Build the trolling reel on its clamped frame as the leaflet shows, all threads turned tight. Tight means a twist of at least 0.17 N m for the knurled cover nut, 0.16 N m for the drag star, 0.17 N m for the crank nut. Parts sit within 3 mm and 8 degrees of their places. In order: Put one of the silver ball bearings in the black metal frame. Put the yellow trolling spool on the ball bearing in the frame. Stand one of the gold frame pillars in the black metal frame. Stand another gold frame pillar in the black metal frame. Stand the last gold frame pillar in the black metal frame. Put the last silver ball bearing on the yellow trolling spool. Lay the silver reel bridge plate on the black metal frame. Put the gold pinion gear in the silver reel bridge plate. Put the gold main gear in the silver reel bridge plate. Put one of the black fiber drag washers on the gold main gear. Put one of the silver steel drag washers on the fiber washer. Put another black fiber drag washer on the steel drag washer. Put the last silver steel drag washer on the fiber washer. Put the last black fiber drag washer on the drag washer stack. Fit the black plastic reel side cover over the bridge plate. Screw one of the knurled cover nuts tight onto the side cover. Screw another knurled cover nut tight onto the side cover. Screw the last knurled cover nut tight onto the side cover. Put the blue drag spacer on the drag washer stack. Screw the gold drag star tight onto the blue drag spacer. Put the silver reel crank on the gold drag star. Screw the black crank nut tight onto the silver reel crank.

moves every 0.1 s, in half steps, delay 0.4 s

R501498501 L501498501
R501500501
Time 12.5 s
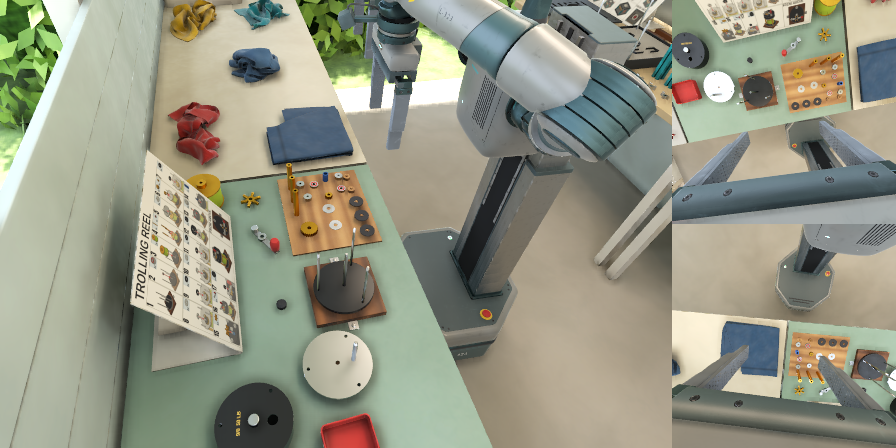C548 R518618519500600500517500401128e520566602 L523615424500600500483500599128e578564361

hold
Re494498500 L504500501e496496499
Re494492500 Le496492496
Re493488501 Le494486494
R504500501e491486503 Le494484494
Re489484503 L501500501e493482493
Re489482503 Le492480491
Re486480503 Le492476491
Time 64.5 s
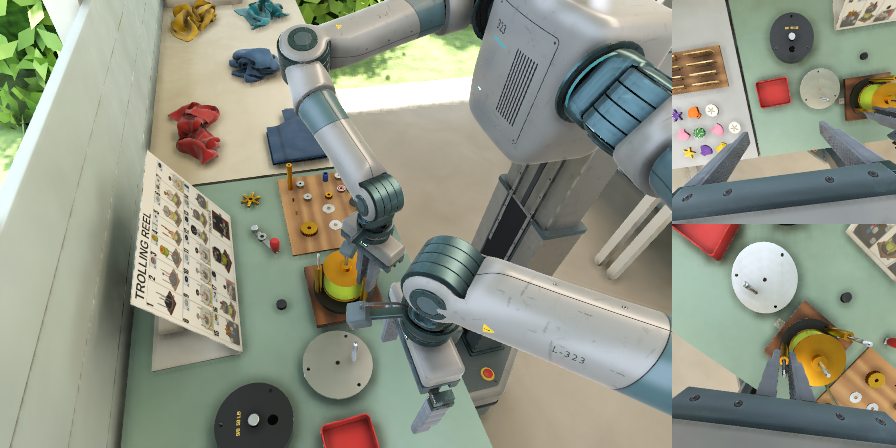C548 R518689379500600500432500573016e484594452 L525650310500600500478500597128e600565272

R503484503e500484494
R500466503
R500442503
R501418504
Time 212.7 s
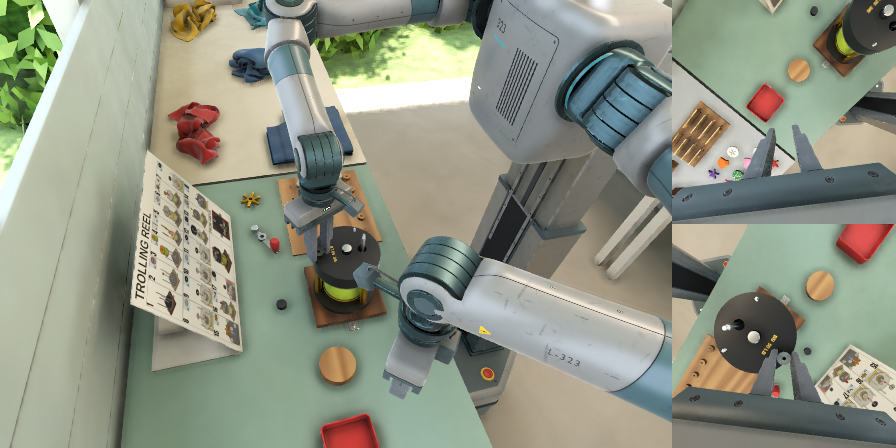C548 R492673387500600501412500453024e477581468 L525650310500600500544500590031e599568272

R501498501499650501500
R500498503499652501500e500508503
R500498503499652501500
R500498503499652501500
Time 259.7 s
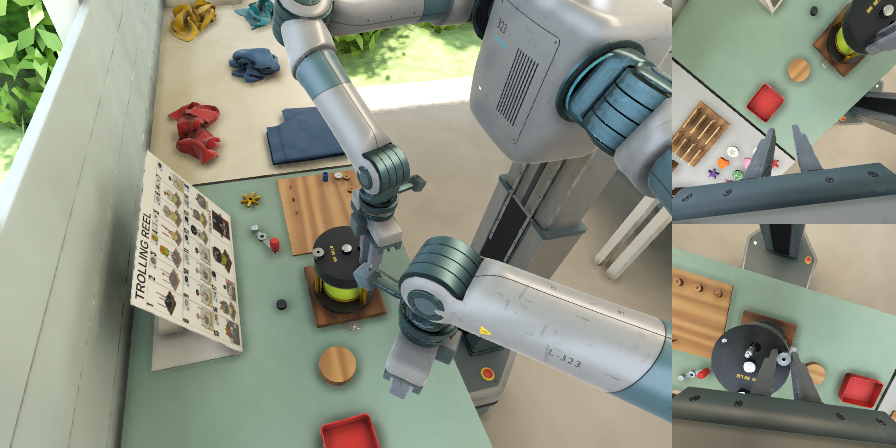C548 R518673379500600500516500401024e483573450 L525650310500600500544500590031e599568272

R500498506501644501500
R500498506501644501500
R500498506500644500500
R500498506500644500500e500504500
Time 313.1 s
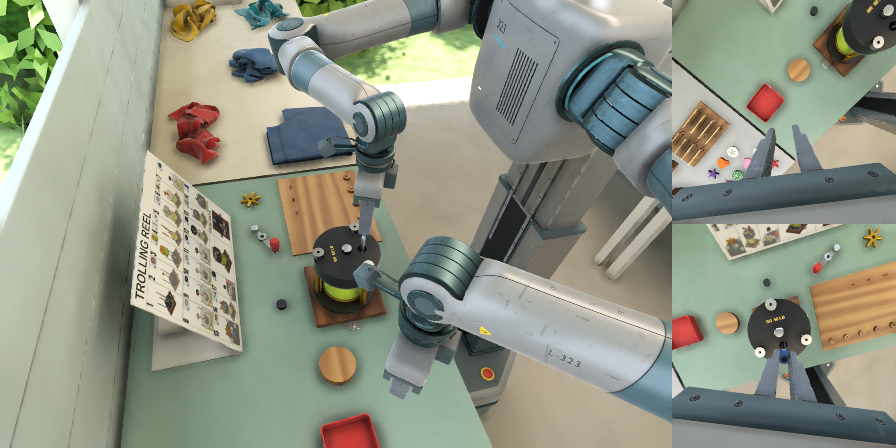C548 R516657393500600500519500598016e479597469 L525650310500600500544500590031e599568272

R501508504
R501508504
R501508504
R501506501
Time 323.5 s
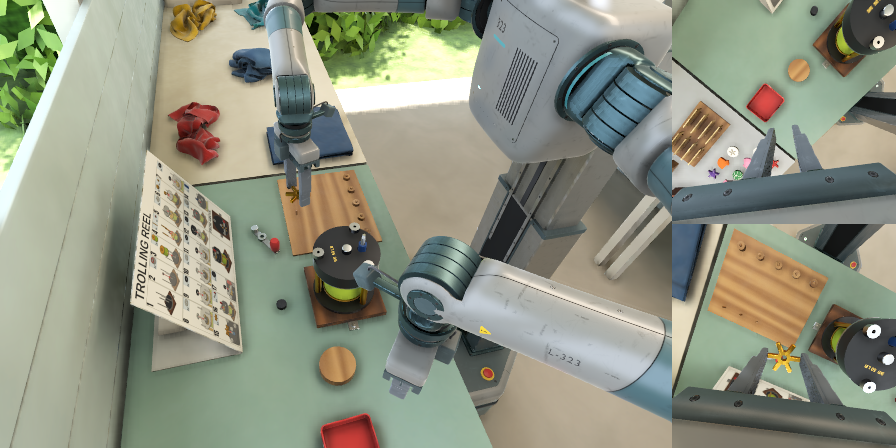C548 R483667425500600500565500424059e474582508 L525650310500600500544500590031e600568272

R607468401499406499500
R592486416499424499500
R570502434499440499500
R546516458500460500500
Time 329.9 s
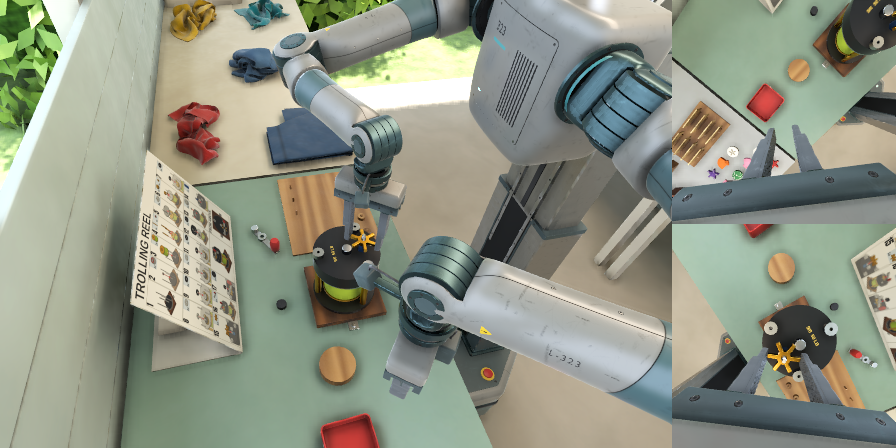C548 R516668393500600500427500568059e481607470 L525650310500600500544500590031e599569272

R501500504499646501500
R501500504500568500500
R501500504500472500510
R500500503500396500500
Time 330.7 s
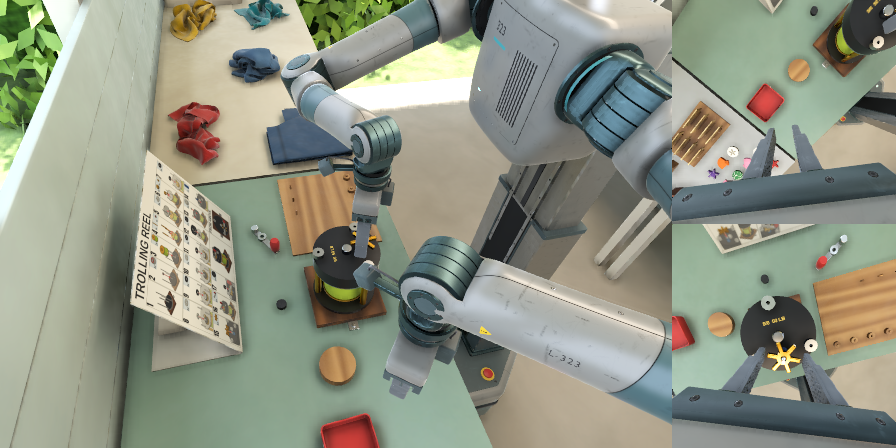C548 R516668393500600500502500600069e484615470 L525650311500600500544500590031e599569272

R503498503499348499500
R501498504500348500500
R501498501500350500500
R501498501500350500500
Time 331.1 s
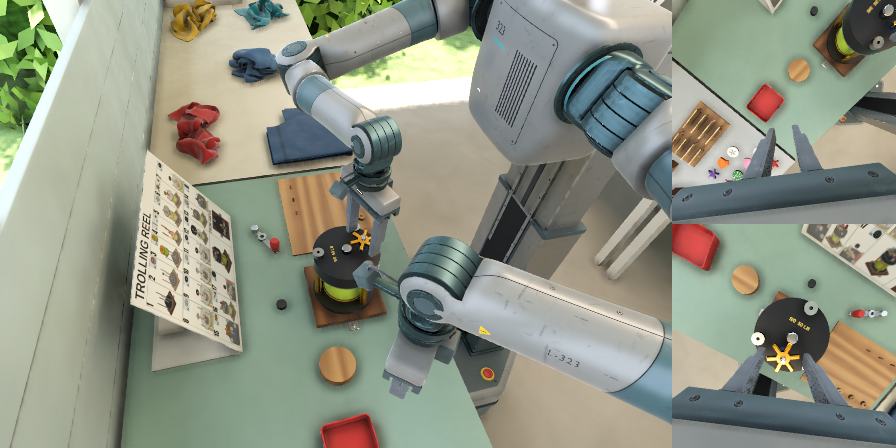C548 R516668393500600500427499568069e481607470 L525650310500600500544500590031e600569272

R501498501500350500500
R501498501500348500500
R503498503500348500500
R501498504500348500500
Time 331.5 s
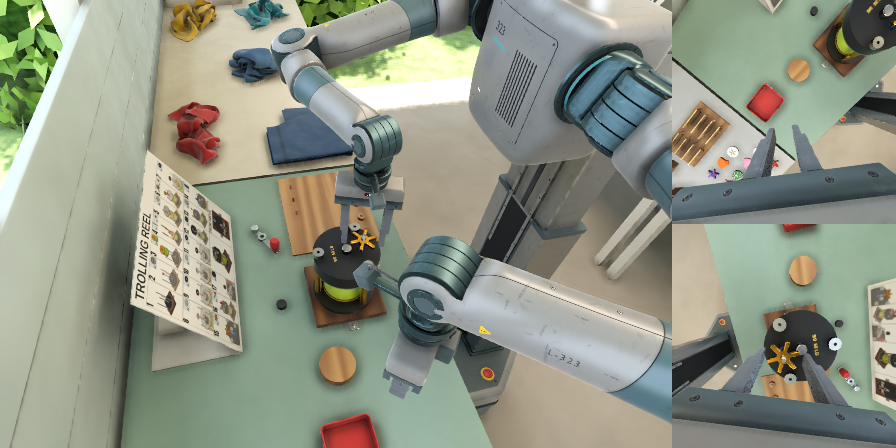C548 R516668393500600500401500490069e479601470 L525650311500600500544500590031e600569272

R503498503501350499500
R500498503500350500500
R501498501500350500500
R501498504500348500500
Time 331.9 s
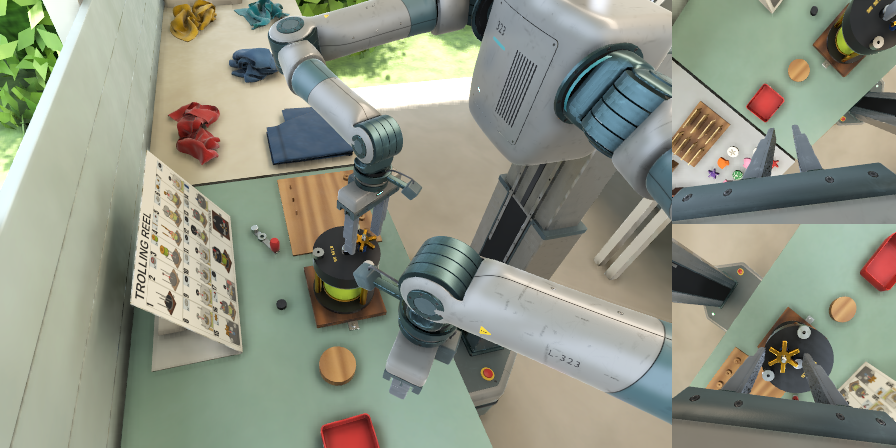C548 R516668393499600500443500418069e478595469 L525650310500600500544500590031e600569272

R503498503500348500500
R503498503500348500500
R501498501500348500500
R500498503500350500500
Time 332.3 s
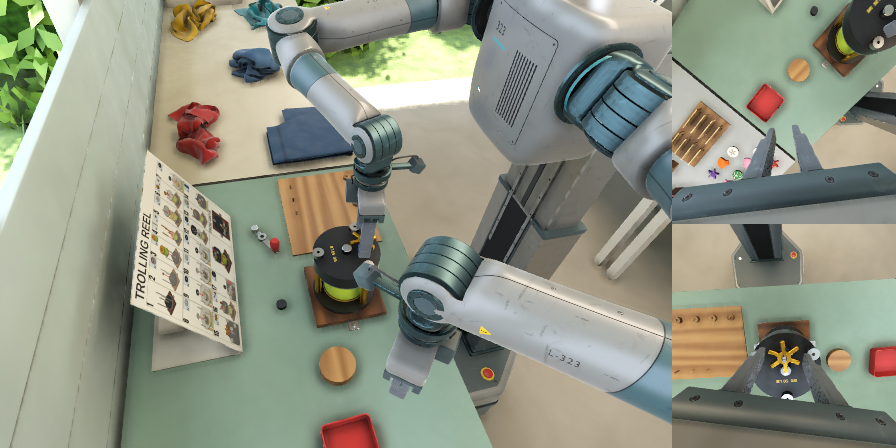C548 R516668393500600500524500403069e477590468 L525650310500600500544500590031e600569272

R501498501500350500500
R501498504501356501500
R503498503501424501500
R503498503500516500483
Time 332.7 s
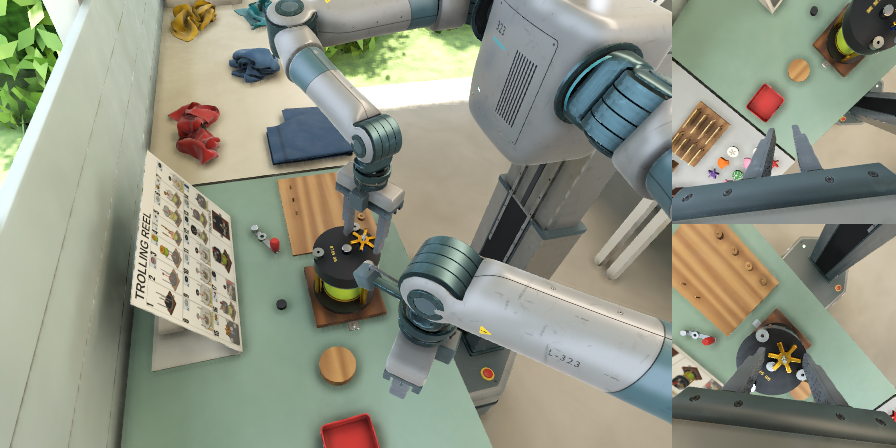C548 R516668393500600500593500464069e477586468 L525650310500600500544500590031e600569272

R501498501500594500500
R500498503500634500500
R500498503499648501500
R500498503499650501500
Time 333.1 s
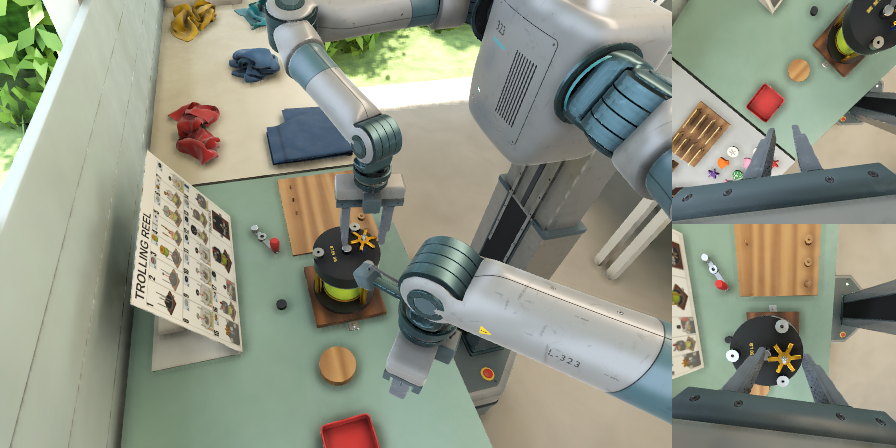C548 R516668393500600500600500503061e477584467 L525650310500600500544500590031e600569272

R500498503499652501500
R500498503500652500500e501522504
R500498503500652500500
R500498503500652500500
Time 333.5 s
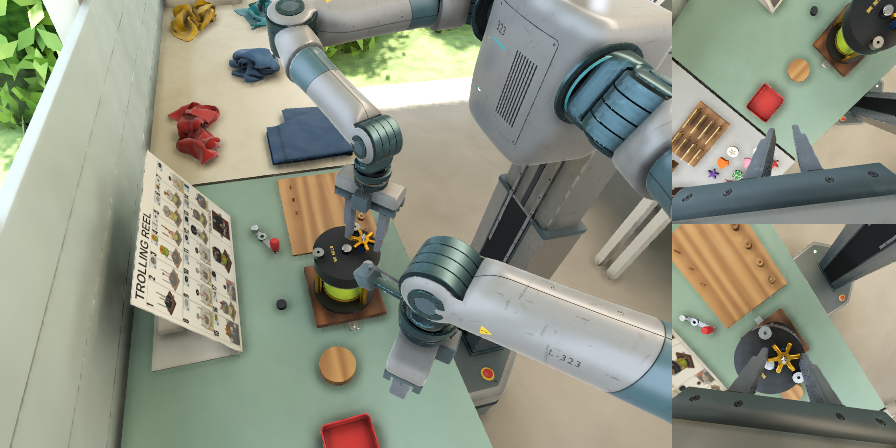C548 R516668393500600500573500432059e477587468 L525650310500600500544500590031e600569272

R500498503500652500500
R500498503500652500500
R500498503500650500500
R501498504499650501500
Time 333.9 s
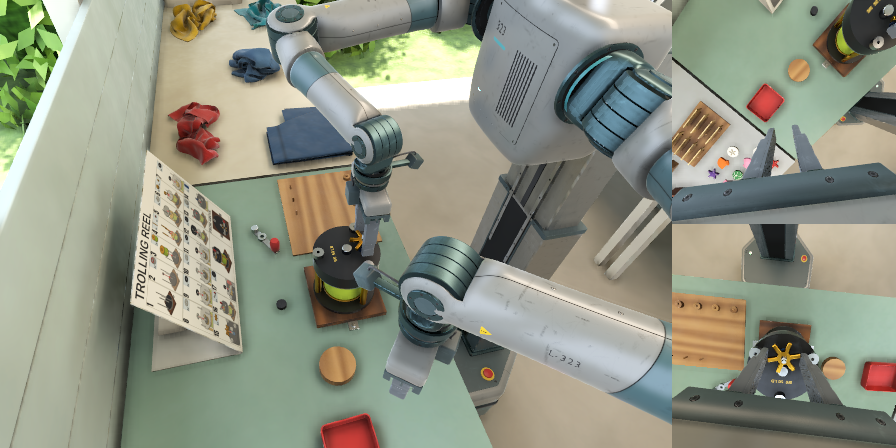C548 R516668393500600500497500400059e478591468 L525650310500600500544500590031e600569272

R501498501499650501500
R501498501499652501500
R501498501500652500500
R501500501500652500500
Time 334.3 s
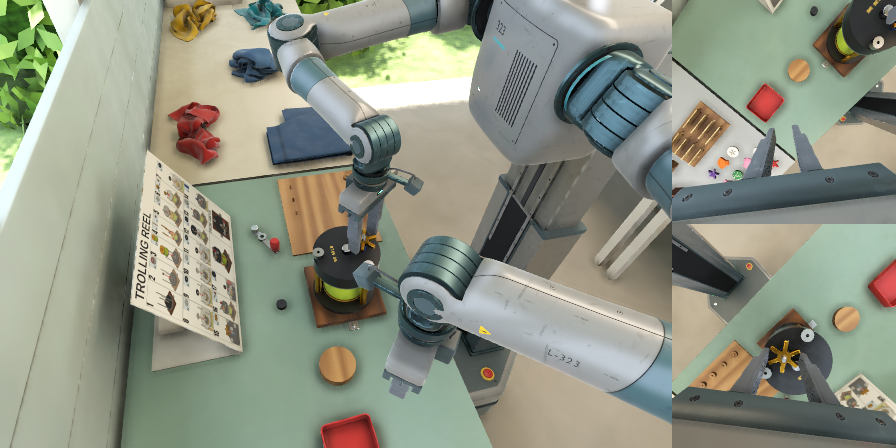C548 R516668393500600500423500437055e478596469 L525650311500600500544500590031e599569272

R501500501500652500500
R500500500499652501500
R500500500499652501500
R499500501499650501500
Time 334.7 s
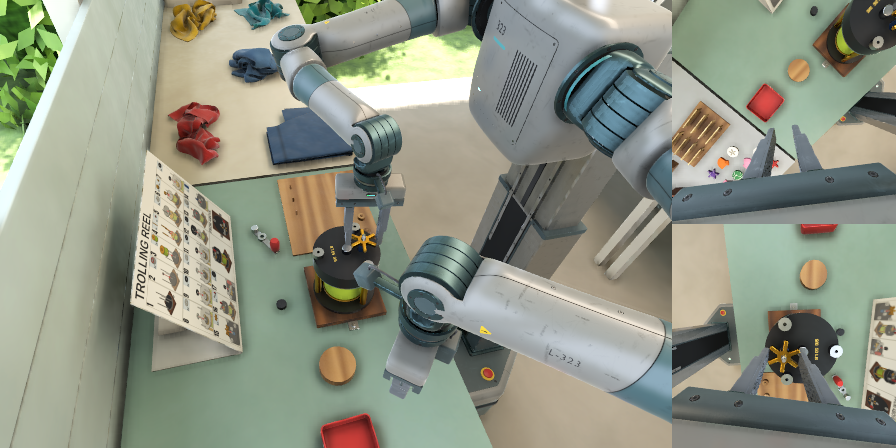C548 R516668393500600500401500517055e479602470 L525650310500600500544500590031e600569272

R499500501499650501500
R499500501500652500500
R497500503500654500500
R497500503500622500500
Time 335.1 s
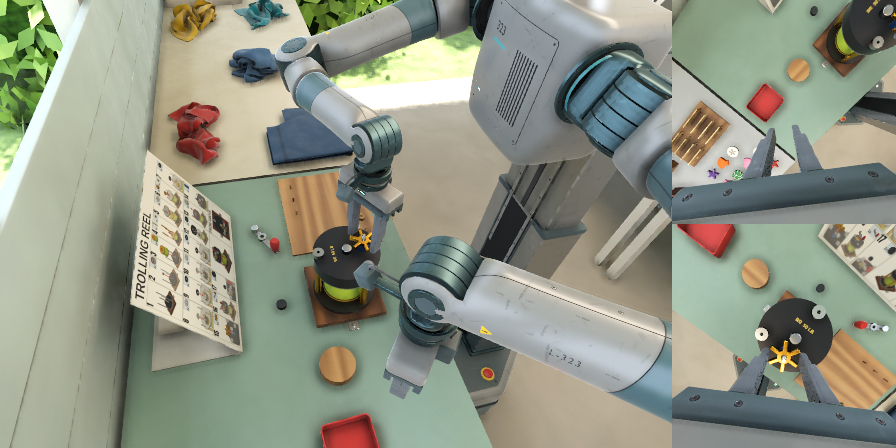C548 R516668393500600500448500585055e481609470 L525650310500600500544500590031e599569272

R497498503500576503500
hold
hold
hold
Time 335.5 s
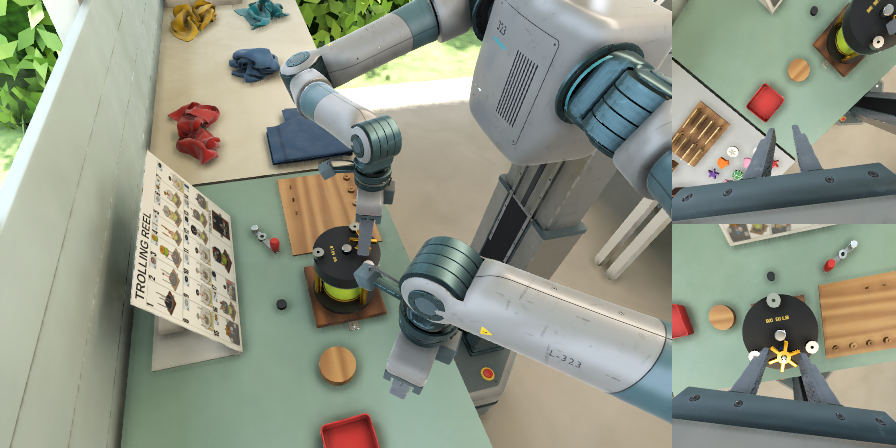C548 R516668393501600500527500596055e484617471 L525650310500600500544500590031e599569272

hold
R500498503500500500500
hold
hold
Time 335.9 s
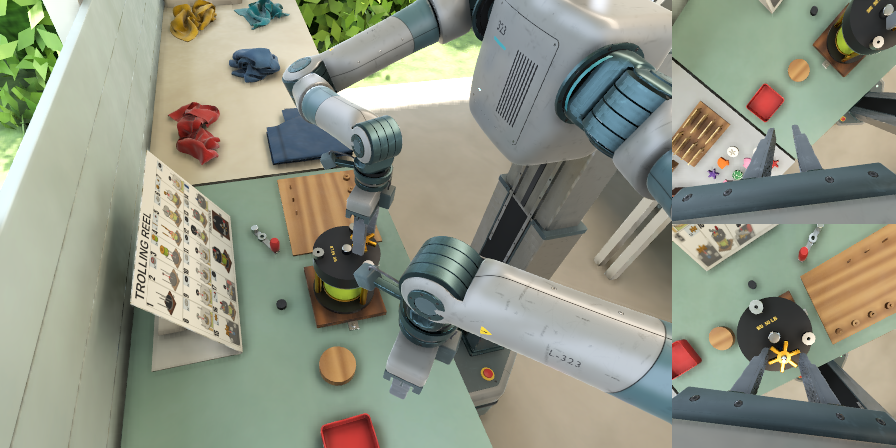C548 R516668393500600500542500591055e485618470 L525650310500600500544500590031e599569272

hold
R501498501500500500500
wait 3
R500498503500454503514
R499498504500408503500
R499498504500370500500
R500500506500354500500
R501498504500348500500
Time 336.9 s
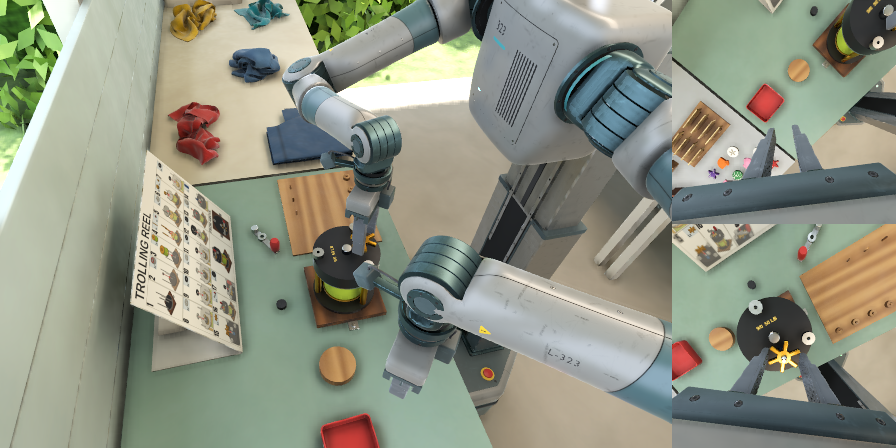C548 R516668393500600500541500591055e485618470 L525650311500600500544500590031e599569272

R501498504500344500500
R503498503500344500500
R501498501500346500500
R501498501500350500500
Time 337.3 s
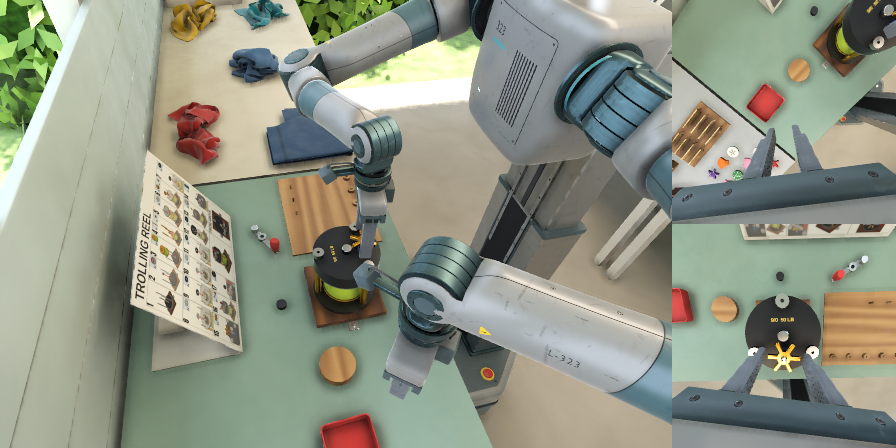C548 R516668393500600500473500596069e482611470 L525650310500600500544500590031e599569272

R501498501500350500500
R501498501500350500500
R503498503501350499500
R501498504500352500500
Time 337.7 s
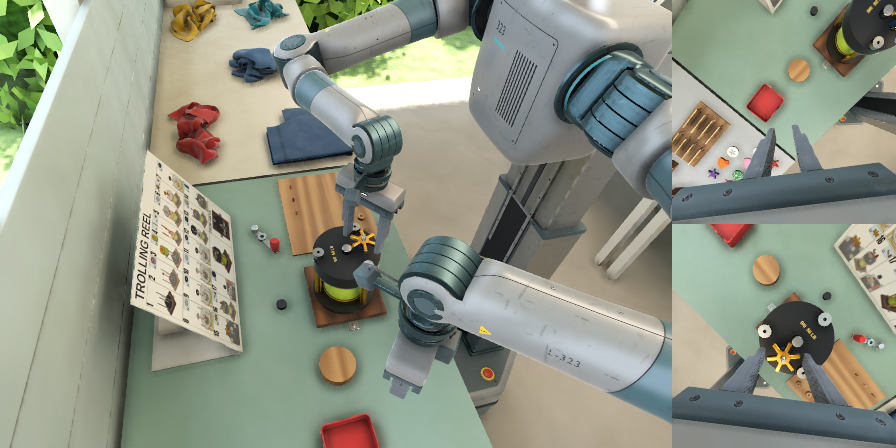C548 R516668393499600500409499541069e480603470 L525650310500600500544500590031e600569272

R501498504500352500500
R503498503500350500500
R503498503500350500500
R501498501500350500500
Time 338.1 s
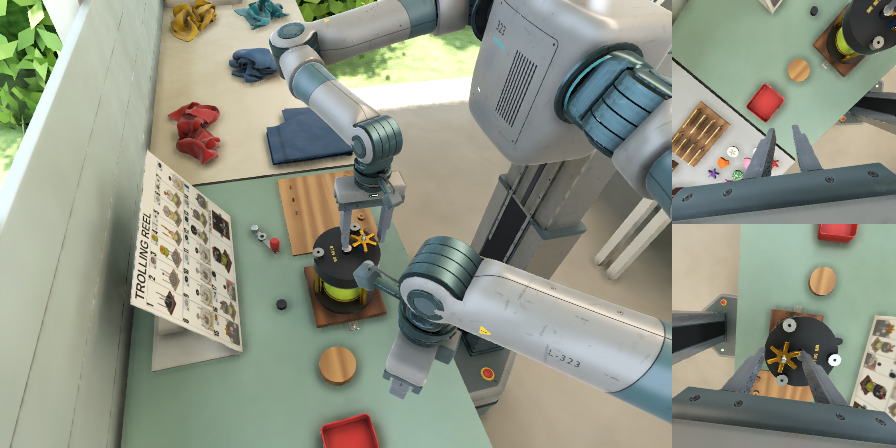C548 R516668393500600500409500459069e478597469 L525650310500600500544500590031e600569272

R500498503500350500500
R500498503500350500500
R501498501500352500500
R503498503501352501500
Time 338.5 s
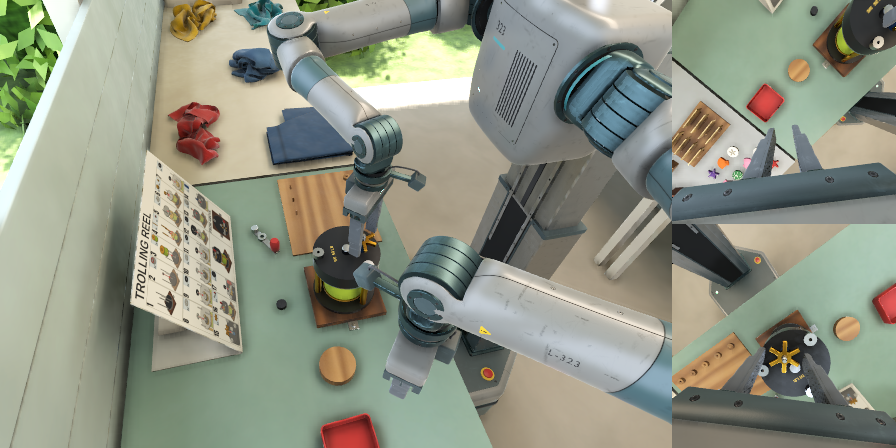C548 R516668393500600500470500405069e478592469 L525650310500600500544500590031e600569272

R503498503501352501500
R503498503501350501500
R503498503500350500500
R500498503500360500500
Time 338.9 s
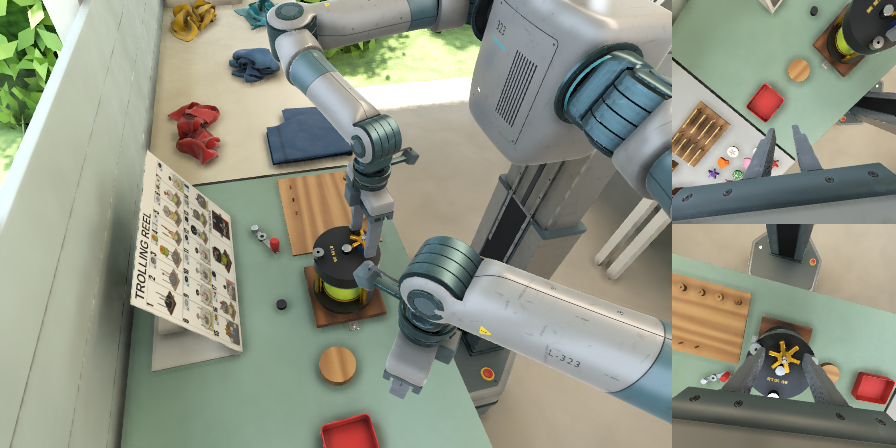C548 R516668393500600500551500414069e477588468 L525650310500600500544500590031e600569272

R500498503500436500500
R500498503500528500483
R501498501500600500500
R500498503500636500500
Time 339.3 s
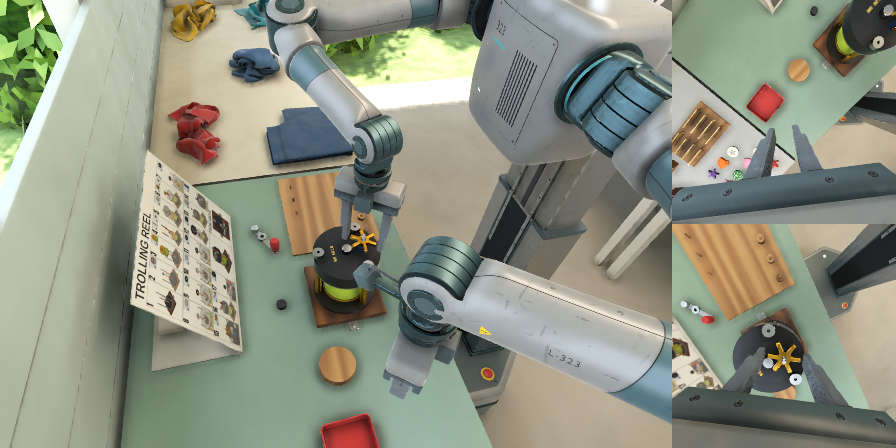C548 R516668393500600500598500481069e477584467 L525650310500600500544500590031e600569272

R500498503500648500500
R500498503500650500500
R501498504500650500500
R501500504500652500500
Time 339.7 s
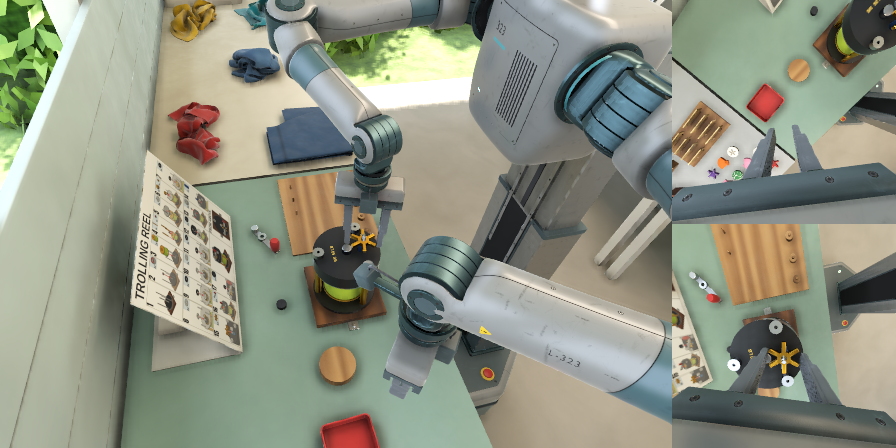C548 R516668393500600500595500470058e477585467 L525650310500600500544500590031e600569272

R501500504500652500500
R501500504500652500500
R501500504500652500500
R501500504500652500500
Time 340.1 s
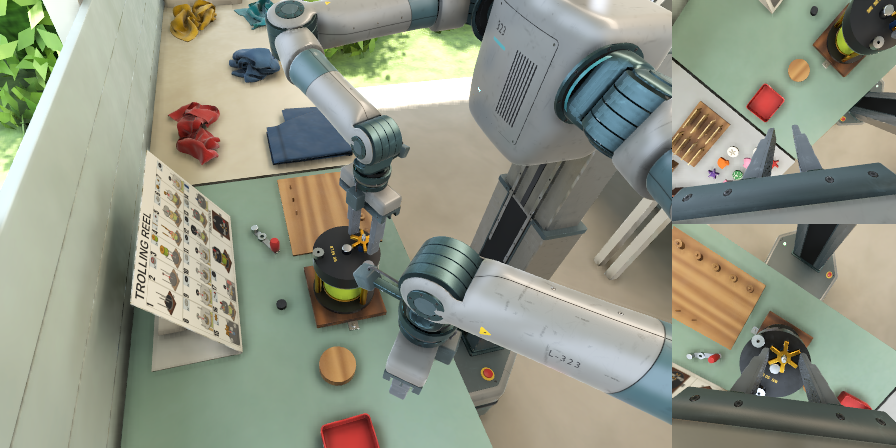C548 R516668393500600500541500409055e477590468 L525650310500600500544500590031e599569272

R503500503500652500500
R501500501499650501500
R501500501499650501500
R501500501500650500500
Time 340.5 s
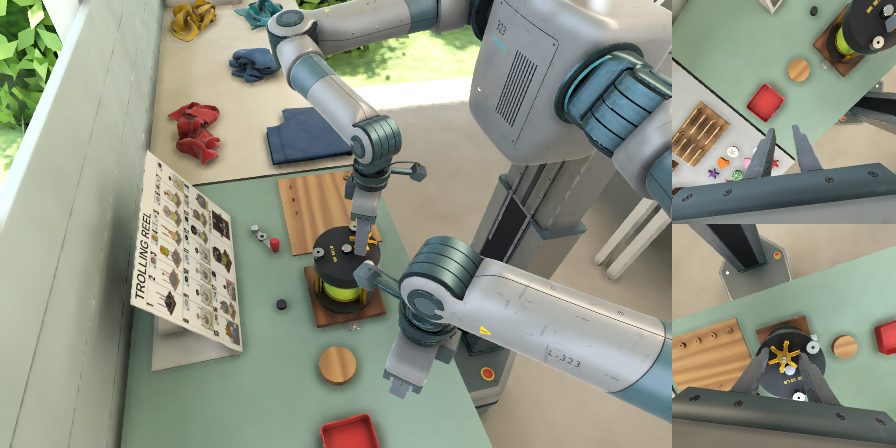C548 R516668393500600500458500409055e478595469 L525650310500600500544500590031e600569272

R501500501500652500500
R500500503499652501500
R500500503499652501500e508534503
R500500503499652501500
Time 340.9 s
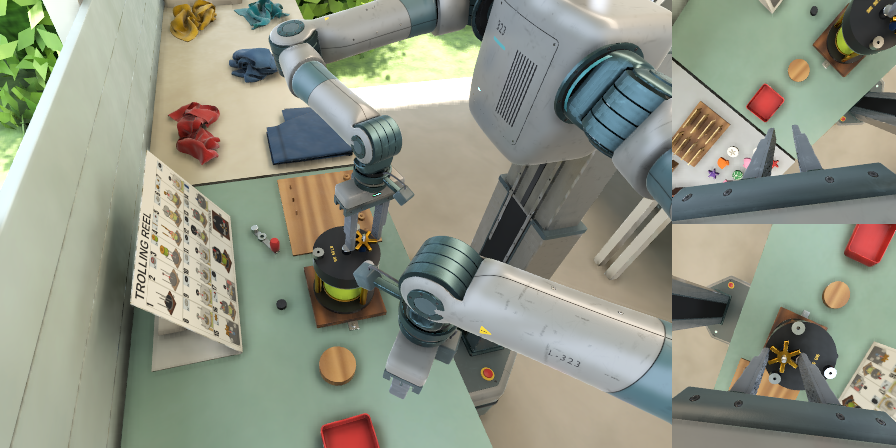C548 R516668393500600500404500472055e479600470 L525650311500600500544500590031e599569272

R499500501500652500500
R499500501500652500500
R499500501500652500500
R500500503500652503500
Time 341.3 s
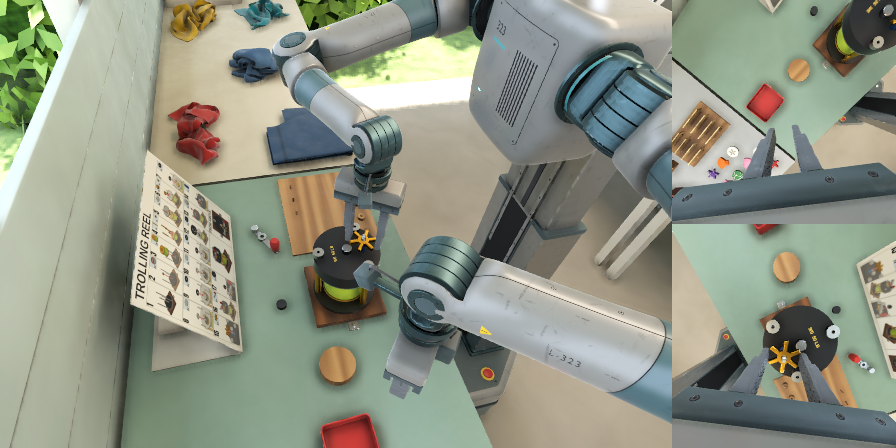C548 R516668393500600500416500554055e480606470 L525650310500600500544500590031e599569272

R499500504500648503500
R499500504500578503500
R499500504500482500514
R499500504500402500500
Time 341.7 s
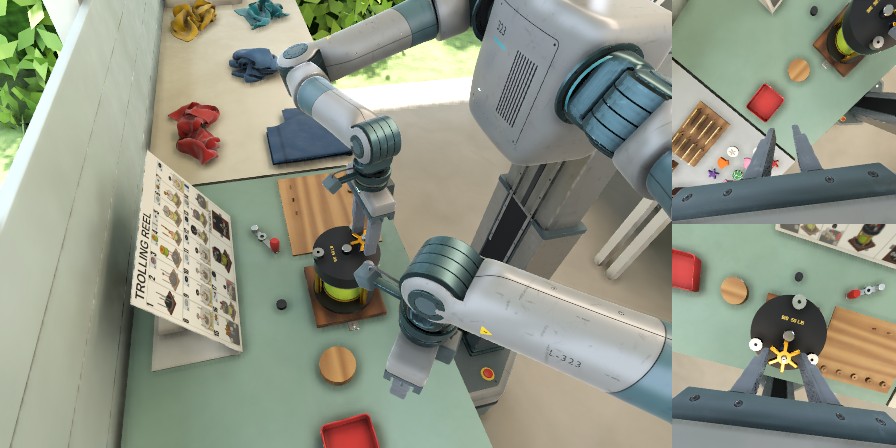C548 R516668393501600500486500599055e483614470 L525650310500600500544500590031e599569272

R500498503500364500500
R501496501499352501500
R504496501500350500500
R503498503500348500500
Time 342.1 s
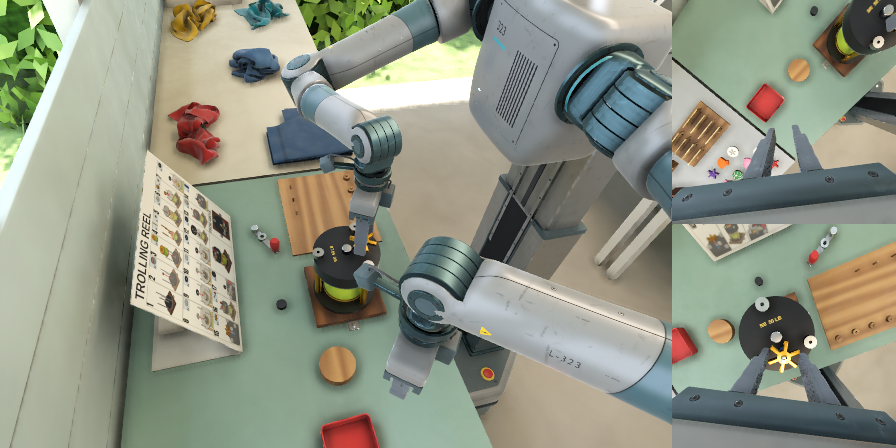C548 R516669393500600500519500598069e483615471 L525650310500600500544500590031e599569272

R501498501500348500500
R501498501500348500500
R500498503500350500500
R503498503500350500500
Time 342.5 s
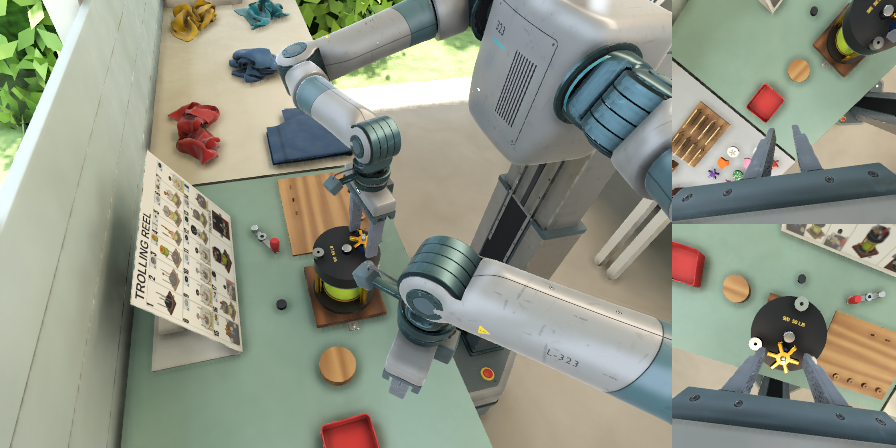C548 R516668393500600500441500581069e481607470 L525650310500600500544500590031e600569272

R503498503500350500500
R503498503500348500500
R503498503500348500500
R500498503501348499500
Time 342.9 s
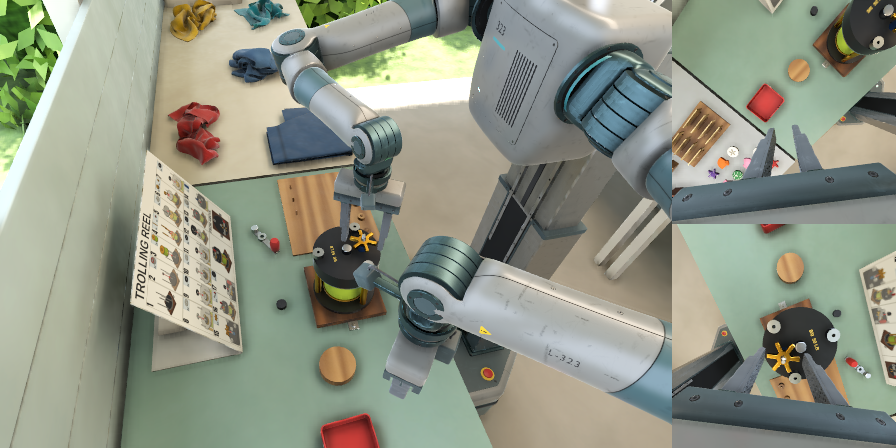C548 R515669393499600500400499508069e479601470 L525650310500600500544500590031e600569272

R501498501501350499500
R500498503500350500500
R503498503500350500500
R501498504500348500500
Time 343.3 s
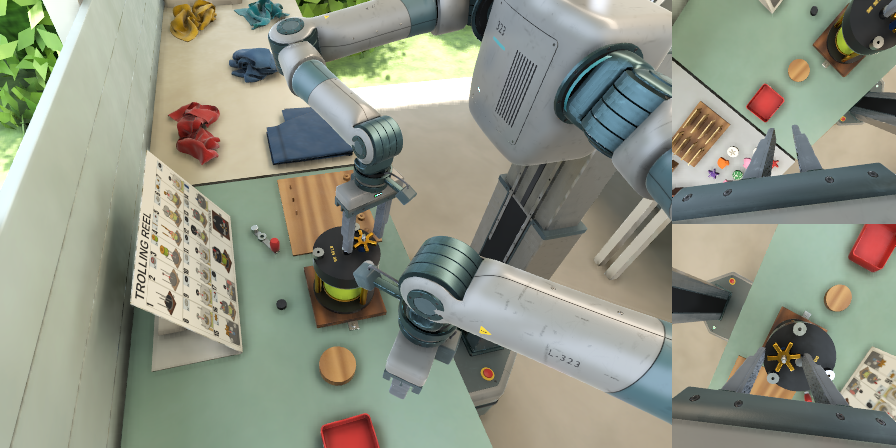C548 R516669393499600500428499430069e478595469 L525650310500600500544500590031e600569272

R503498503500348500500
R501498501500348500500
R501498501500350500500
R501498501500350500500
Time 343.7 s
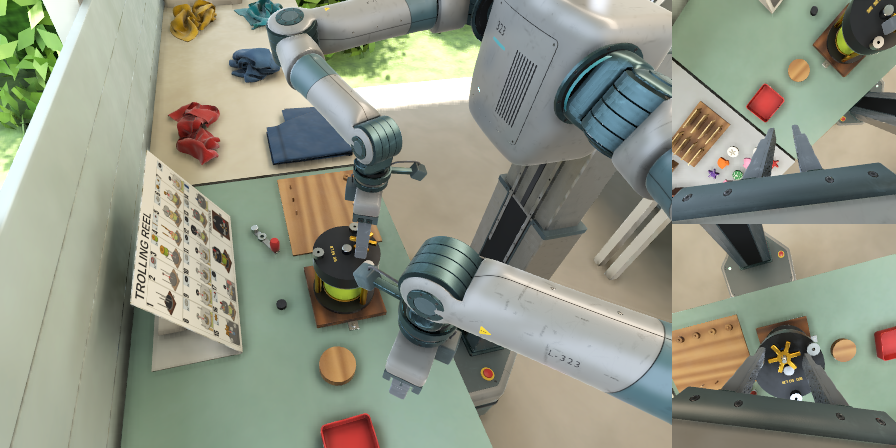C548 R516668393500600500516500401069e477590468 L525650310500600500544500590031e600569272

R503498503500348500500
R501498504501350501500
R503498503500382500500
R503498503500428500500
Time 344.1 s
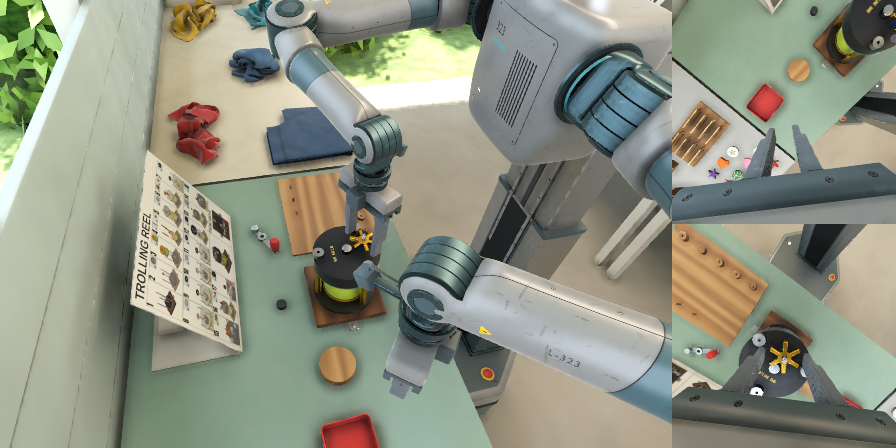C548 R516669393500600500579500438069e477586467 L525650310500600500544500590031e600569272

hold
R500498503
hold
hold
